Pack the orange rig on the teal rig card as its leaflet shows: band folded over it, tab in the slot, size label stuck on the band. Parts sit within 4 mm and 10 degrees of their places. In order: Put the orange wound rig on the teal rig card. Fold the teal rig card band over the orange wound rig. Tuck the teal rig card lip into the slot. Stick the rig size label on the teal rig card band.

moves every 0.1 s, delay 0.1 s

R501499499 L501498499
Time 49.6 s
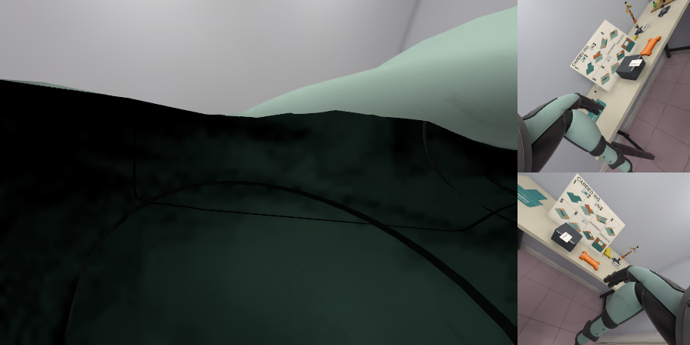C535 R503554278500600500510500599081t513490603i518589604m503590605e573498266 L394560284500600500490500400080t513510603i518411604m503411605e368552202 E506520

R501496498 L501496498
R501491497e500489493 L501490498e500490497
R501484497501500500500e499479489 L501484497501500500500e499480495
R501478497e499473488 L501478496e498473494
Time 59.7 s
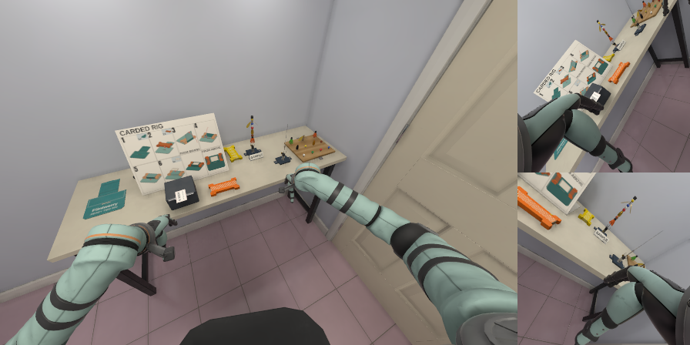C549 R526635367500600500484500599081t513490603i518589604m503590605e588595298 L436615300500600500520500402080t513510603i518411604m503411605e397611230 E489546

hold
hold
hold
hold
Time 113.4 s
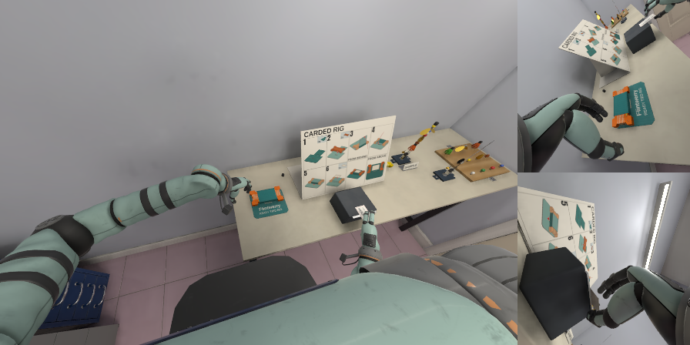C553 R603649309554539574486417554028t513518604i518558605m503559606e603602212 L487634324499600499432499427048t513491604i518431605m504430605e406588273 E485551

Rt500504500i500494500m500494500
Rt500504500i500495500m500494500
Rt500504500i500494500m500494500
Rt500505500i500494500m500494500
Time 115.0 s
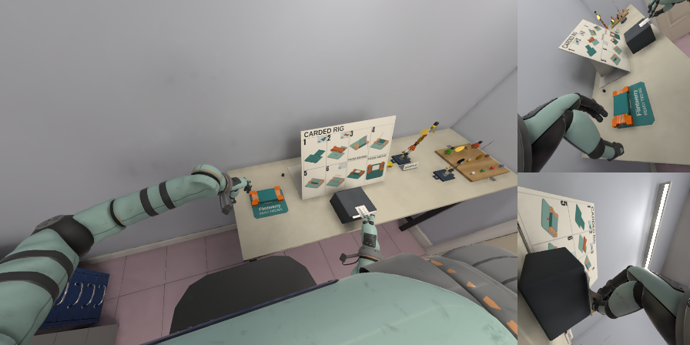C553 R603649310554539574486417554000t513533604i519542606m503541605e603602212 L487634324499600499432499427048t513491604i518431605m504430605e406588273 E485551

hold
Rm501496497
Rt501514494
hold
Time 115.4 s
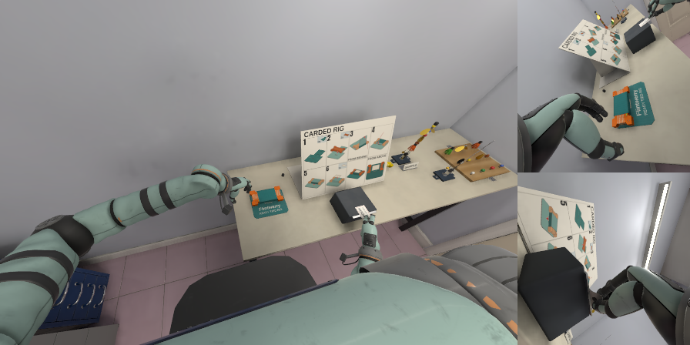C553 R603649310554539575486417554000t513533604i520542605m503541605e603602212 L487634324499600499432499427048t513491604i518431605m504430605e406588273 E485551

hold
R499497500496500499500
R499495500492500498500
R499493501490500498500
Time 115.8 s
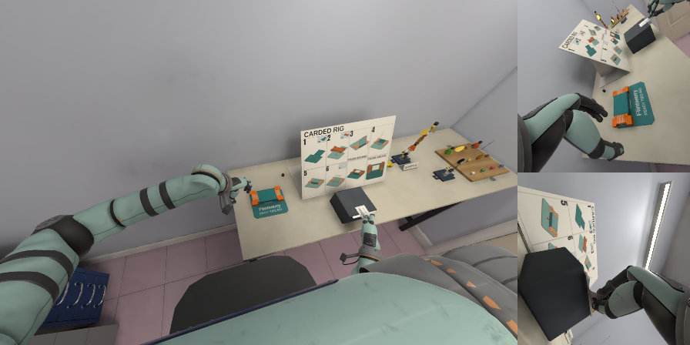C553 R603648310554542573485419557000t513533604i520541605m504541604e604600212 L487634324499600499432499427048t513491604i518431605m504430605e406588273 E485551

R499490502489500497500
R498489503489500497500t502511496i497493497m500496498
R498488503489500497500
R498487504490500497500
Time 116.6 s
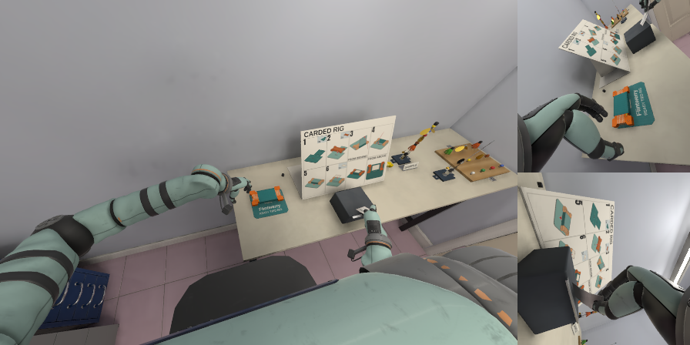C553 R602638312559558556480443580000t512532604i516540605m503542605e611592209 L487634324499600499432499427048t513491604i518431605m504430605e406588273 E485551

R500474497492500498500t503514495i500492497m501495498
R499482497496500498500t504515494i500491496
R499493498499500499500t504516494i500490496m501494497
Rt503514495i500492496m500495497
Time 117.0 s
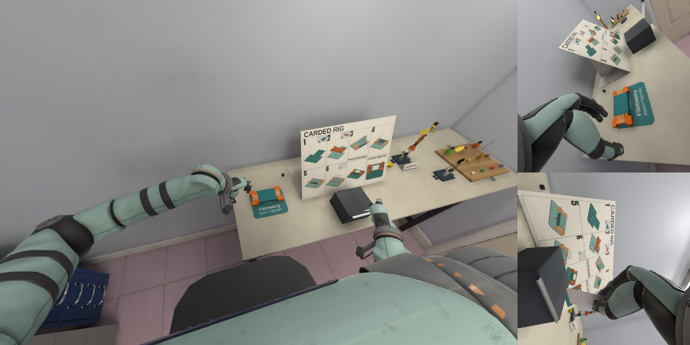C553 R602631311560561552479450584000t512532604i516540605m504542605e614587208 L487634324499600499432499427048t513491604i518431605m504430605e406588273 E485551

Rt503511496i500493497m500496498
R498498500500499500500 L499500499
R491498502500495499500 L498507499
R483498505500491499500e508496510 L497515499
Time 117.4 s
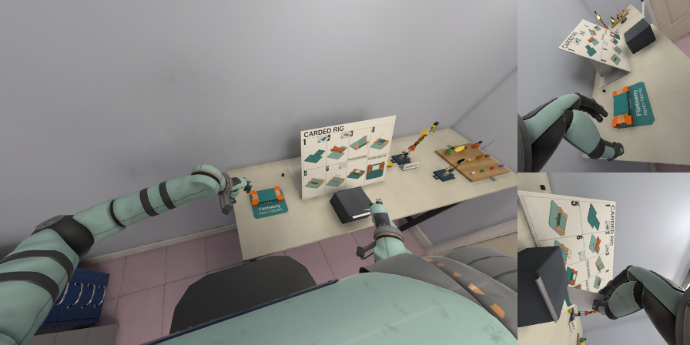C553 R602631311559561553477450584000t512533604i516541605m504541605e614587209 L487635324499600499432499427048t513491604i518431605m504430605e406589273 E485551

R475498507499487498500e511496514 L496521499
R470498509499484498500e512496517 L496522499
R467499510499483498500i500491496e514496521 L496519499
R466498510499482498500t502513495i500490496m500495497 L497513500501499500500
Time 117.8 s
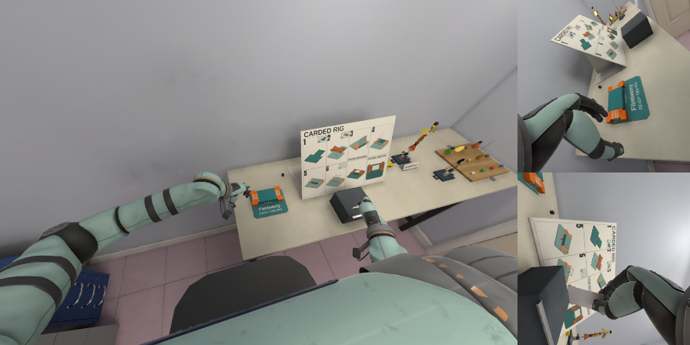C553 R590631315549560563459452578000t513533604i516541605m504541605e619585216 L486644324500600499432499427048t513491604i518431605m504430605e407593270 E485551

R466498510499481498500t503515495i500489496 L498507499
R466498510499481498500t503515494i500489495m500494497 L499501499
R466498511499481497500
R466499511499481497500
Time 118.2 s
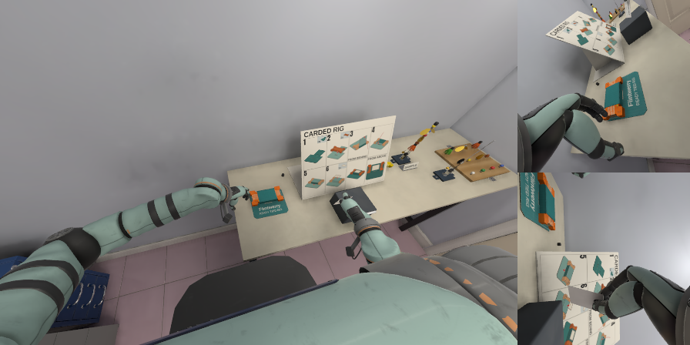C553 R574631320532560573438455564000t513533604i517540605m504541605e624585227 L485647324499600500432500426048t513491604i518431605m504430605e407594269 E485551

R466499511499481498500e509497534
R466498511499481498500t502515494i498491496e508496536
R466498511499481498500e505497536
R466498511499481498500e503498537
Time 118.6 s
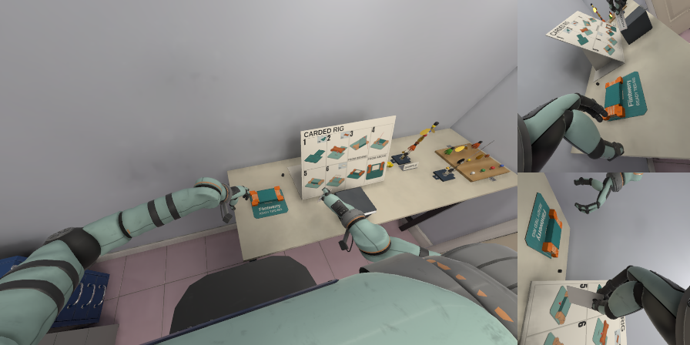C553 R559631326513559579421458545000t513533604i519540605m504541605e626584242 L485647324499600500432500426048t513491604i518431605m504430605e407594269 E485551

R466499511498481498500
R466499511498481498500
R466500511499481498500
R466503511499481497500
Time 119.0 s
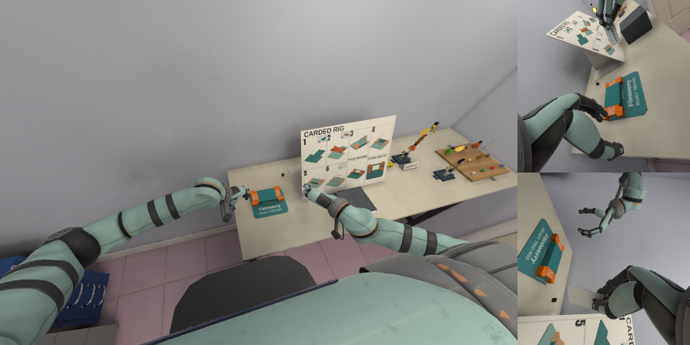C553 R544631331493560579410462521000t513533604i519540605m504541605e625585258 L485647324499600500432500426048t513491604i518431605m504430605e407594269 E485551

R465505511499481497500
R465507512498481498500
R466508512498481498500
R467509511499482497500
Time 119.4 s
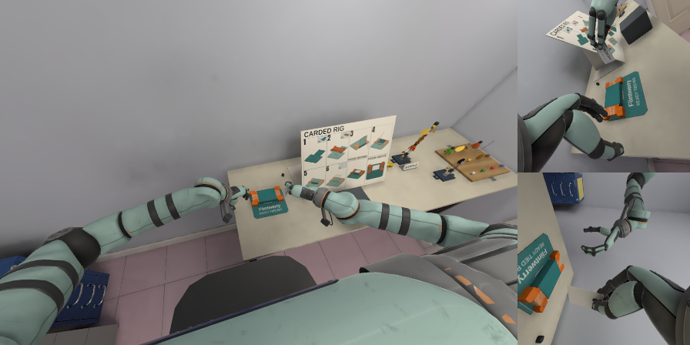C553 R528635336474562574406466496000t513533604i519540605m504541605e619587274 L485647324499600500432500426048t513491604i518431605m504430605e407594269 E485551

R469509510499483498500
R472508509498485498500
R478506507499488498500
R485504505499492498500
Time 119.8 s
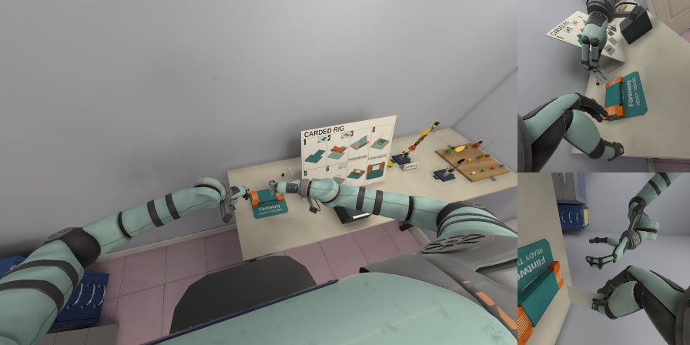C553 R515639340459564565409468474000t513533604i519540605m504541605e611590285 L486647324499600500432500426048t513491604i518431605m504430605e407594269 E485551

R492501501499496499500t502513496i498492497
Rt501510497i498494497m500495497
Ri498493497
hold
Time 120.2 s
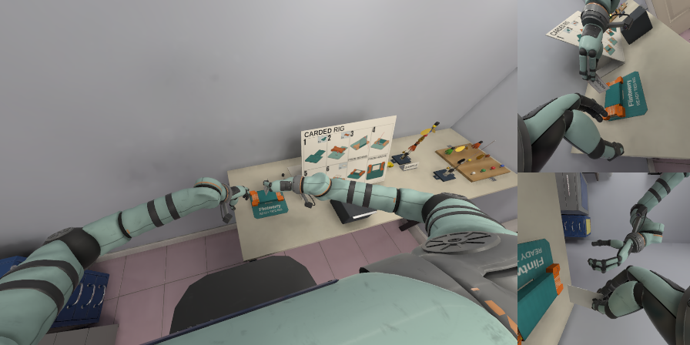C553 R512640341457565562410469470000t513532604i519541605m504541605e610590288 L486647324499600500432500426048t513491604i518431605m504430605e407594269 E485551

hold
R496506500501501502500
R492514500501502504500 L500500500
R491518499501503504500t502511496 L502507504
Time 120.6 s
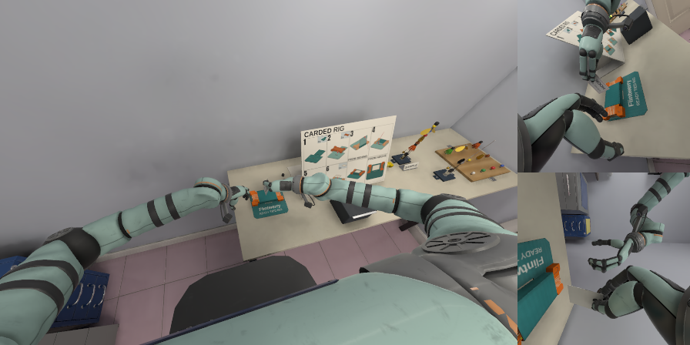C553 R511644341456563563410467471000t513532604i519541605m504541605e607596284 L486647324499600500432500426048t513491604i518431605m504430605e407594269 E485551

R493517498501503503500 L504514509500500499500
R496513498500502502500 L505515510
R499509499 L503512509
R505507500 L502506505
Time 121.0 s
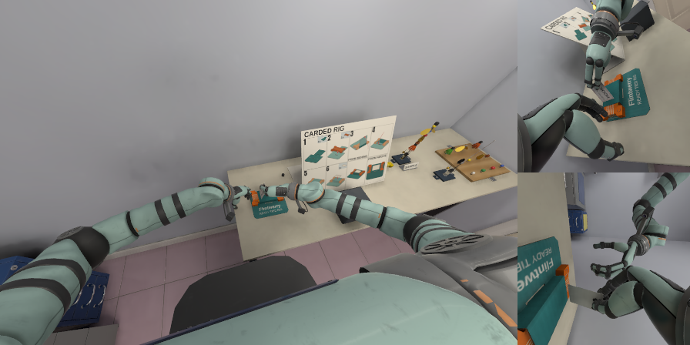C553 R509650342455562565411464473000t514533604i519541605m504541605e602604279 L488654328500600499432500426048t513491604i518431605m504430605e412596270 E485551

R511507501
R511508501
R509508501
R505504501
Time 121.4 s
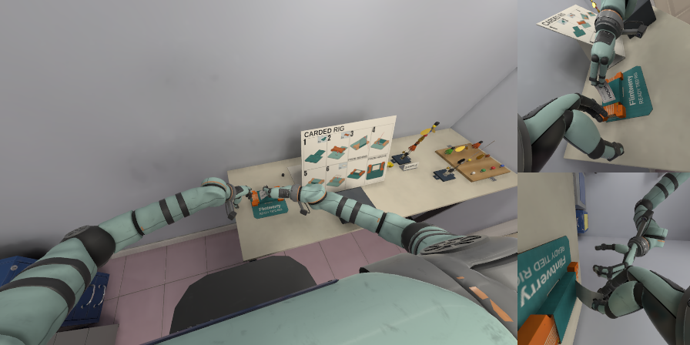C553 R513654342455562565411464473000t514533604i519541605m504541605e601606275 L488654329500600500432500426048t513491604i518431605m504430605e412596270 E485551

L499499499
hold
hold
R499499498
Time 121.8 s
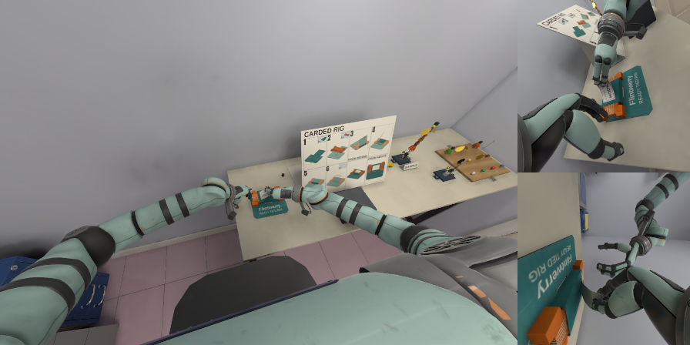C553 R514655343455562565411464473000t514533604i519541605m504541605e601606275 L488654329500600500432500426048t513491604i518431605m504430605e412596270 E485551

hold
R501501498
R503504499 L500499499
R502505500 L505501502
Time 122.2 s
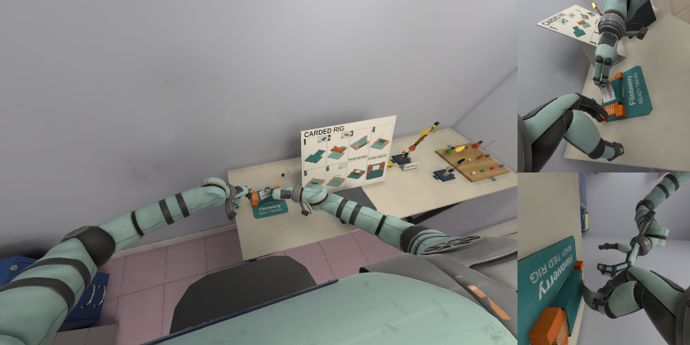C553 R514656342455562565411464473000t514533604i519541605m504541605e601607274 L488654329500600500432500426048t513491604i518431605m504430605e413596270 E485551

R502505500e494506495 L511503505
R502504499 L515504508
R501503499 L518505509
L519506508
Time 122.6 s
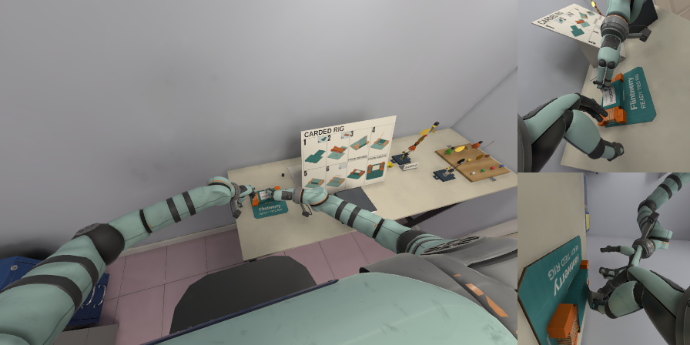C553 R515659343455562565411464473000t514533604i519541605m504541605e599609272 L494657332500600499432500426048t513491604i518431605m504430605e420597273 E485551

L517506507
L513504505
R499499499 L509503502
L505505500
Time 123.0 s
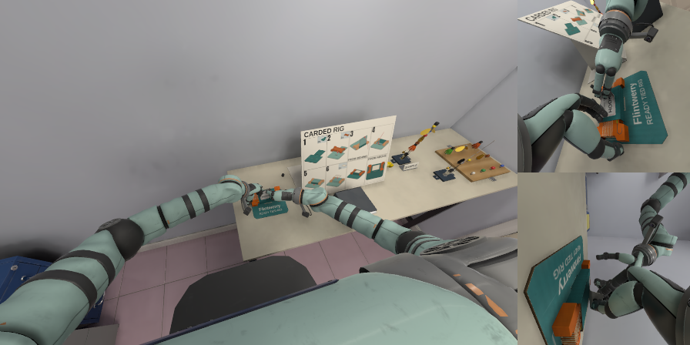C553 R515659343455562565411464473000t514533604i519541605m504541605e599609272 L500660335500600499432500426048t513491604i518431605m504430605e427598275 E485551

L502506500
L501503499
hold
Li500498500
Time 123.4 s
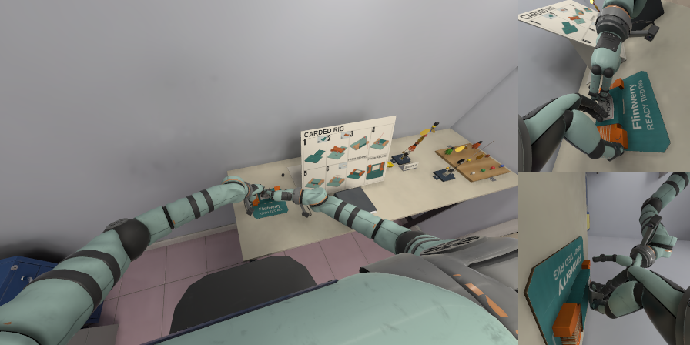C553 R515659343455562565411464473000t514533604i519541605m504541605e599609273 L501661336501600500433501426047t513491604i518432605m504430605e429598275 E485551

Lm500500501
Rt500496500i500499500m500499500 Li500497501
Rt500494500m500499500
Rt501494500m500501500
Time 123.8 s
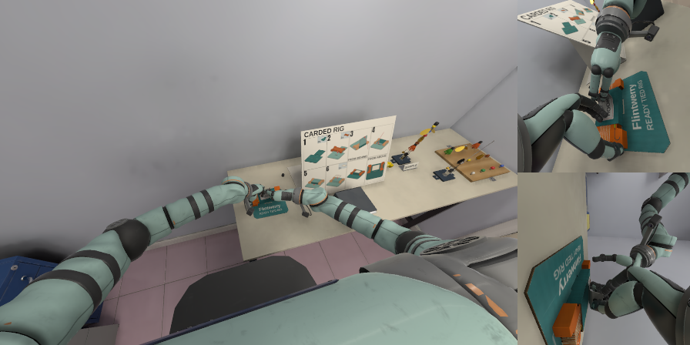C553 R515659343455562565411464473000t514531604i519541605m504541605e599609273 L501661336501600500433501426048t513491604i517431605m504431605e429598275 E485551

Rt501494500m500501500
Rt501492500 Li501497500m500499500
Rt501490500i500501500
Rt500488500
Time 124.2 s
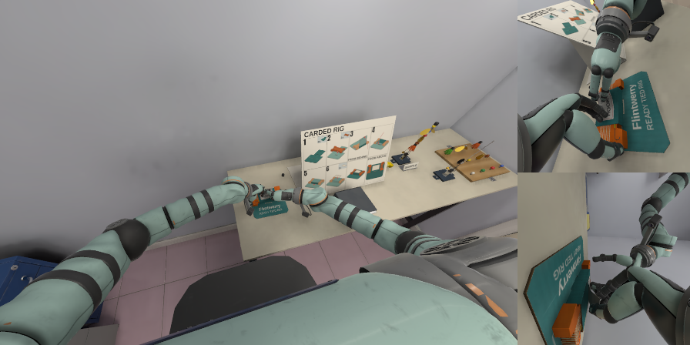C553 R515659343455562565411464473004t515524604i519540605m504541604e599609273 L501661336501600500433501426048t513491604i518431606m504430605e429598275 E485551

Rt499487500i500501500
Rt497493500 Lm499500501
Rt497501500
Rt498505500
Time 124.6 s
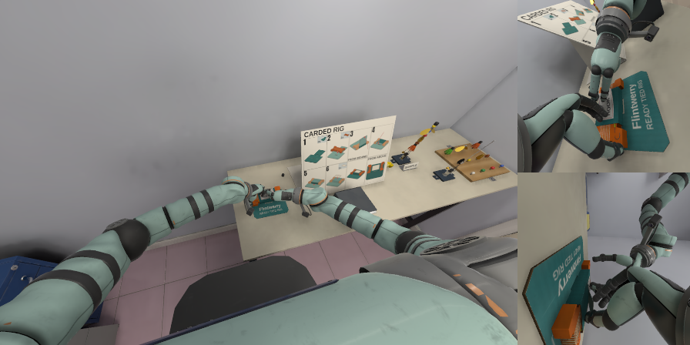C553 R515659343455562565411464473016t514512604i519541605m504541604e599609273 L501661336501600500433501426049t513491604i518430606m504430605e429598275 E485551

Rt499505500
hold
hold
Li500499499
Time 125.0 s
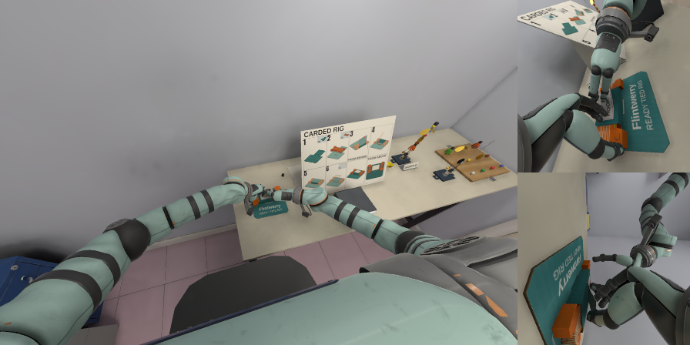C553 R515659343455562565411464473011t512517604i519541605m504541604e599609273 L501661336501600500432501426049t513491604i518429606m503430605e429598275 E485551

R500498499
R503495500 Li499500499
R507492501 Li499501500
R510488500
